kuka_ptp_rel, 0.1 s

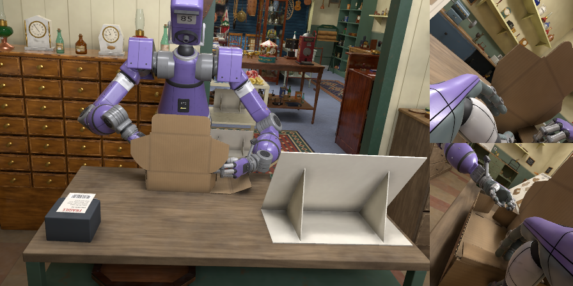R joints 50 37 -27 107 77 -73 -38, 460 -95 62, 5 18 -98, 28 94 19, 41, tips 15 19 125, 23 73 126, 6 76 125, -10 40 65. L joints 27 41 -21 93 141 -39 -20, 465 122 77, -5 -100 -7, -99 6 -9, 33, tips 17 -28 122, 23 -74 124, 9 -78 124, -10 -41 61. Torso joints 447. Base. Camera 1776 22 630, -94 7 -33, 5 100 7

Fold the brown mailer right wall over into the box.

R: PTP_REL {A1 0.02, A2 -0.01, A3 0.00, A4 -0.06, A5 0.02, A6 0.00, A7 -0.04}
R: GRIP(38.6)
L: PTP_REL {A1 0.27, A2 -0.17, A3 -0.12, A4 -0.34, A5 -0.09, A6 -0.10, A7 0.01}
L: GRIP(42.6)
L: SET_thumb({thumb_x -0.6, thumb_y 2.1, thumb_z 0.3})
L: SET_index({index_x 0.9, index_y -1.7, index_z -0.1})
L: SET_middle({middle_x 0.3, middle_y -1.9, middle_z -0.1})
